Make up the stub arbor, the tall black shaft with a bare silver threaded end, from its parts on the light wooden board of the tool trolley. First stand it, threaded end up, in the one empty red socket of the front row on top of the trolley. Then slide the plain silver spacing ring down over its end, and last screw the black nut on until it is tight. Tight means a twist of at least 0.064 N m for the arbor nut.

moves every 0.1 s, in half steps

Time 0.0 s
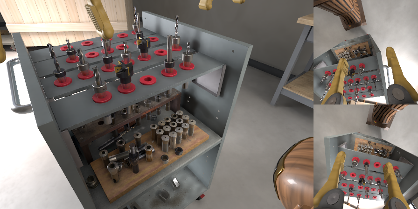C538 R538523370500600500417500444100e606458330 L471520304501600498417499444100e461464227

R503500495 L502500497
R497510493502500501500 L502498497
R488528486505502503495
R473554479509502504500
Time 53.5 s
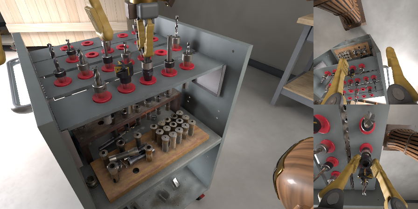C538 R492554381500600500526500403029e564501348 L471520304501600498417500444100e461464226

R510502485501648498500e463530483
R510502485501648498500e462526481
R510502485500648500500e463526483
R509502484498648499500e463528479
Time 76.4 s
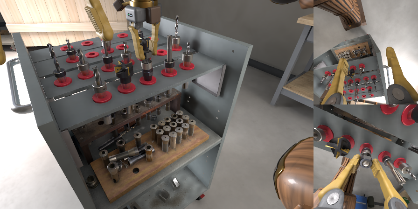C538 R492556380500600500575500567029e565505350 L471520304501600498417500444100e461464226

R507502490500550500500
R507502490500598500500
R509502491502634501500
R509502491500646500500e467522481
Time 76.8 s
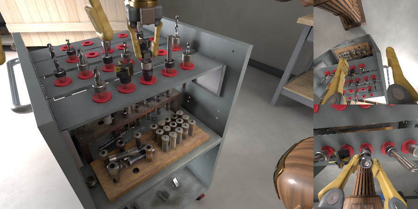C538 R492556380500600500599500516029e565504350 L471520304501600498417500444100e461464226

R509502491501648498500e465526480
R511502491500650500500e463528483
R511502491501648498500e463522479
R513502489501648498500e462520481
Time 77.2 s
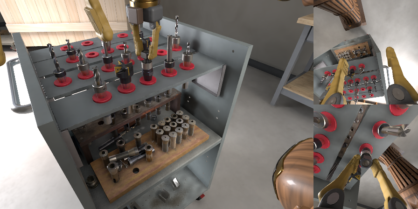C538 R492556381499600500574501432029e565504350 L471520304501600498417500444100e461464226

R511502488500648497500e459522478
R511502488500648497500e460522477
R510502485498648499500e460524481
R510502485498648499500e462524481
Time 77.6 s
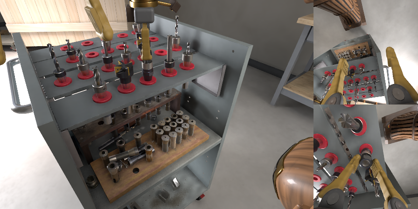C538 R492556381500600500493500400029e565503349 L471520304501600498417500444100e461464226

R510502485498648499500e462524481
R510502485498648499500e462524481
R510502485498650499500e463526479
R510502485500650500500e464526482
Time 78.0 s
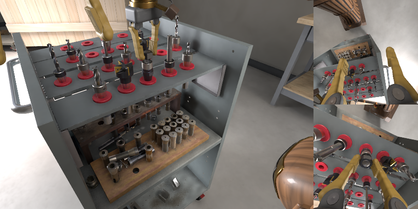C538 R492556381500600500418500443029e564501348 L471520304501600498417500444100e461464226

R509502484500650500500e464528482
R509502484500648500500
R508502486500648500500
R508502486500648500500
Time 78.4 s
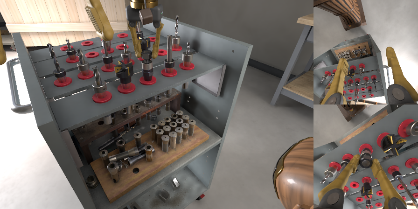C538 R492556381500600500404500528029e564500348 L471520304501600498417500444100e461464226

R508502486500650500500
R508502486500650500500e464530484
R506502487500648500500e463534486
R506502487500640500500e463536486
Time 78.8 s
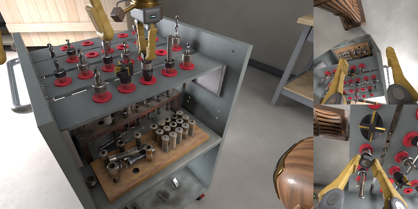C538 R492556381500600500462500593029e564498347 L471520304501600498417500444100e461464226

R506502487500600500500
hold
hold
hold
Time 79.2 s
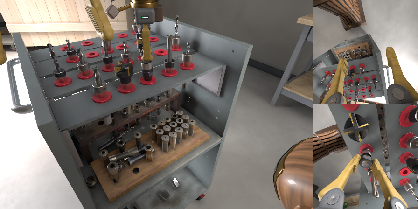C538 R492556381500600500495500600029e564498346 L471520304501600498417500444100e461464226

hold
R508500489498450499513
R508500489498400499500
R507502490500360500500
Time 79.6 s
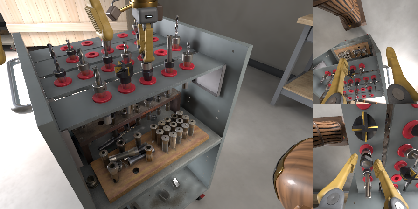C538 R492556380500600500462500592042e564498346 L471520304501600498417500444100e461464226

R509502491500350500500
R509502491500350500500e471548496
R509502491500350500500e468550497
R510502493500350500500e468548497
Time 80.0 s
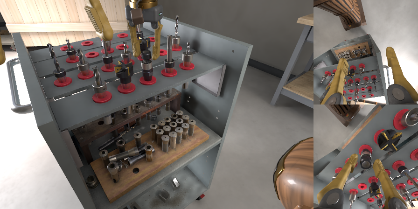C538 R492556380500600500404500528042e564500347 L471520304501600498417500444100e461464226

R510502493500350500500e467544491
R510500490500350500500e465540490
R510500490500350500500e465540490
R509502491500350500500
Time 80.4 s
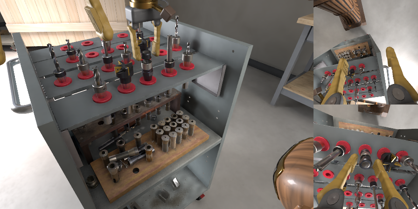C538 R492556380500600499418500442042e565501348 L471520304501600498417500444100e461464226

R509502491500350500500
R509502491502350501500
R507500490502350501500
R509500491502350501500
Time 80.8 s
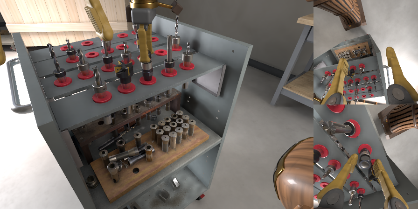C538 R492556380500600500494500400042e565502349 L471520304501600498417500444100e461464226

R509500491500350500500e463540486
R509500491500350500500e465542487
R510500493500350500500e465540487
R510502493502350501500e465534487
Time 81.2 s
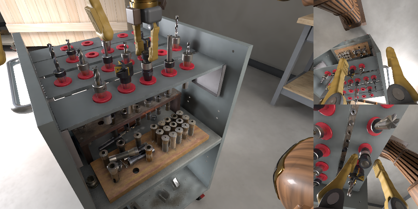C538 R492556380500600499575499433042e565504350 L471520304501600498417500444100e461464226

R509502491502350501500e463530486
R506500492502350501500e463532483
R507500493500350500500
R507500493500350500500
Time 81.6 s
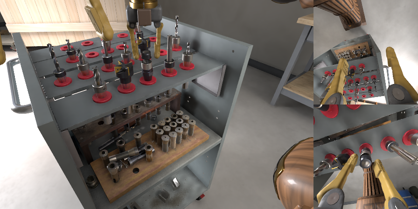C538 R492556380500600500599500517042e565505350 L471520304501600498417500444100e461464226

R509500491500358500478
R508500489500400500500
R510500490500448500500
hold
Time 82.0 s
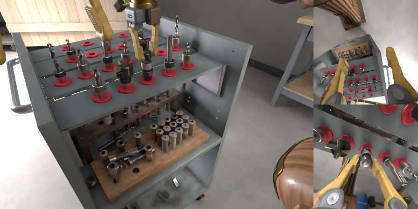C538 R492556380500600500575500566029e565505350 L471520304501600498417500444100e461464226

R509500491500504500500
R509500491502550501500
R509500491502598501500e466526486
R509502491500632500500
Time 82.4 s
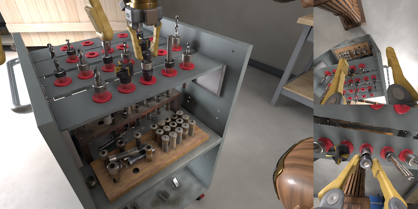C538 R492556380500600500593500537029e565505350 L471520304501600498417500444100e461464226

R509502491500646500500
R509502491501648498500
R510502490501648498500
R510502490500648497500e462524478
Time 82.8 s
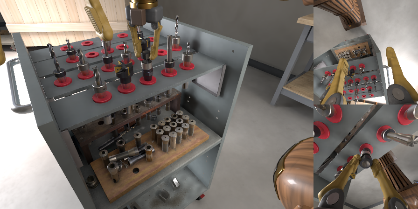C538 R492556381499600500587501451029e565504350 L471520304501600498417500444100e461464226

R511502488500648497500e462528481
R511502488500648497500e461528479
R512502486500648497500e463522479
R510502485500648497500e462522478
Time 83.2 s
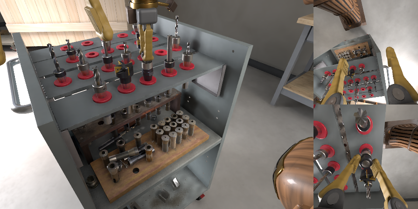C538 R492557381499600500515500401029e565503349 L471520304501600498417500444100e461464226

R510502485498648499500e460524481
R510502485498648499500e460524481
R509502484498648499500e461524479
R509502484498648499500e461524479
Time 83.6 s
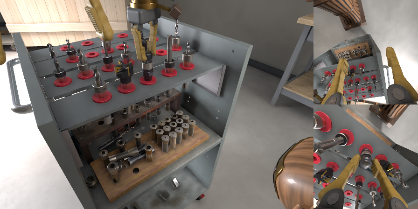C538 R492557381500600500433500426029e565502349 L471520304501600498417500444100e461464226

R509502484498648499500e462526481
R508502486500648500500e464528482
R508502486500650500500
R508502486500650500500
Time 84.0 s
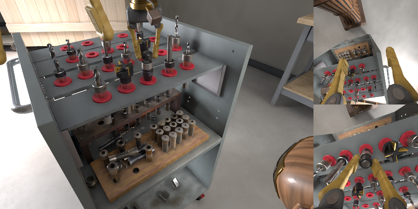C538 R492557381500600500400500506029e564501348 L471520304501600498417499444100e461464226

R508502486500650500500
R508502486500648500500
R506502487500648500500e463532483
R506502487500648500500e462534485
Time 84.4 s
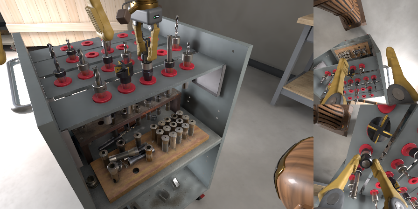C538 R492557381500600500443500582029e564499347 L471520304501600498417500444100e461464226

R506502487500642500500e463534486
R508502489500600500500
R508500489500552500500
hold
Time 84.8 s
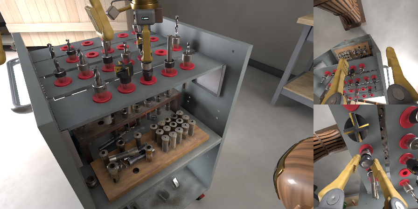C538 R492557381500600500495500600029e564498346 L471520304501600498417500444100e461464226

hold
hold
R508500489498448499513
R508500489498398499500
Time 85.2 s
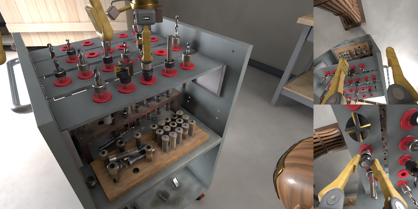C538 R492557380500600500481500598035e564498346 L471520304501600498417500444100e461464226

R508502489498360499500
R509502491500352500500
R510502493500350500500e472548495
R510502493500350500500e470548494
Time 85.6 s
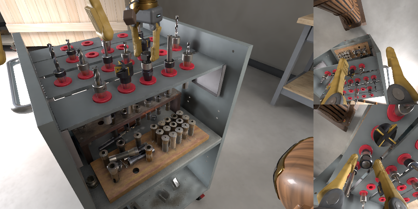C538 R492557380500600500412500548042e564499347 L471520304501600498417500444100e461464226

R511502491500350500500e469548495
R509502491500350500500e468544490
R509502491500350500500e466542488
R509502491502350501500e467540491
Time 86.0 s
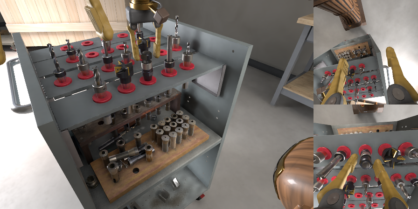C538 R492557380500600499408500462042e564501348 L471520304501600498417500444100e461464226

R509502491502350501500e467540491
R509502491502350501500
R509500491501350498500
R509500491500350500500
